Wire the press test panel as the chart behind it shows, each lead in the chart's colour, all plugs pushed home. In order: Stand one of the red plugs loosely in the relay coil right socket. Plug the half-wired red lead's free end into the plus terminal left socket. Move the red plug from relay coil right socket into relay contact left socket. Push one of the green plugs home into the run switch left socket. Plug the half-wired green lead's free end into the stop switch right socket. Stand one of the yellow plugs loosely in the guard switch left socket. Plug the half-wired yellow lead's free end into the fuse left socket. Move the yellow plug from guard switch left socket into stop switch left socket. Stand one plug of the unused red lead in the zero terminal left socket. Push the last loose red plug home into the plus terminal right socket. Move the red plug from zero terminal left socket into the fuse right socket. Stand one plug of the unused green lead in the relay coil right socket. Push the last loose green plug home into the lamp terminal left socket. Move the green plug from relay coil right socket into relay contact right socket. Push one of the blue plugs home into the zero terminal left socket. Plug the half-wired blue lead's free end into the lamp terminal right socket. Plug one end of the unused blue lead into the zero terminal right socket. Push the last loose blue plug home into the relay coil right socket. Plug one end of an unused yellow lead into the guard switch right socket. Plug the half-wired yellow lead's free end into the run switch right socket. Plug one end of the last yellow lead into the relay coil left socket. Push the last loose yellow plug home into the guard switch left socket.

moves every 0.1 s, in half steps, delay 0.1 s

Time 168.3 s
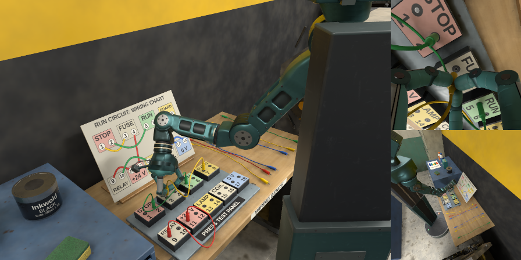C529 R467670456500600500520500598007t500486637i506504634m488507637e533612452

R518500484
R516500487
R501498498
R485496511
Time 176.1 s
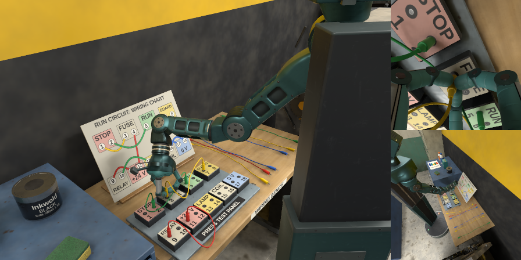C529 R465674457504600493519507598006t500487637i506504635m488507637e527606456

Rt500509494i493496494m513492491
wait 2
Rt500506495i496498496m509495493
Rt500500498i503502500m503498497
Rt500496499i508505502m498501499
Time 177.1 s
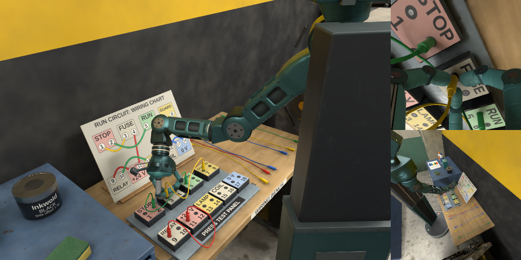C529 R465674457504600493519507598018t500483636i515509637m485509636e527606456

hold
R504496498507500504500
R508488494514500509500t500501500
R509482492512500507500
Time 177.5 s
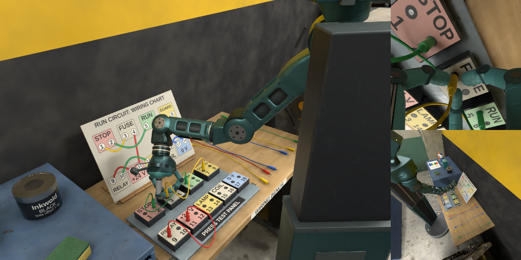C529 R465673457501600498519502598019t500482636i515509636m485509636e531610453

R507478495
R503486500m501500500
hold
R499500502
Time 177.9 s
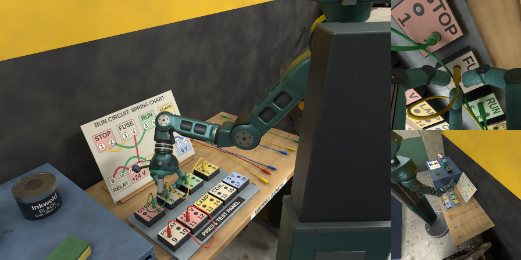C529 R466670456499600500519500598018t500483636i515509636m485509636e532611452

Rt500502500i498499500m502499500
Rt500505500i496498500m504498500
Rm504498500
Rt500504500i496498500m504498500
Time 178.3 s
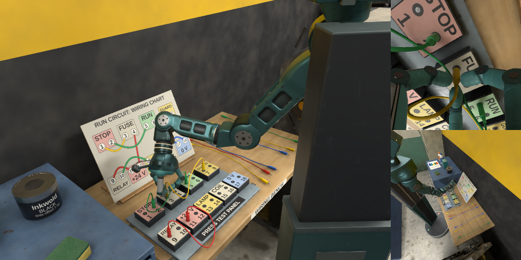C529 R466670456500600500519500598011t500487636i513507636m488507636e532611452

Rt500504500i496498500m504498500
Rt500504500i496498500m504498500
Rt500499500i500500501m504497500
Rt500503498i496497497m505497497
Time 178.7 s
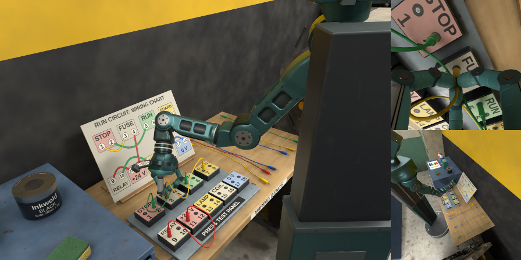C529 R466670456500600500519500598005t500490637i510506637m491505637e532611452

Rt500504497i495497496m505497496
R500508500
R500512500t500504498i494497496m505497496
R500518500i493496496
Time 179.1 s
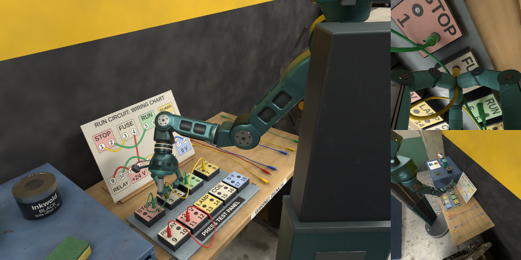C529 R466670456499600500519500598003t500491636i510506636m492504636e532611452

R500522500t500505497i493496495m506496495
R500522500i492495495m507496495
R501524498
R501524498t500507497i491495495m508495495
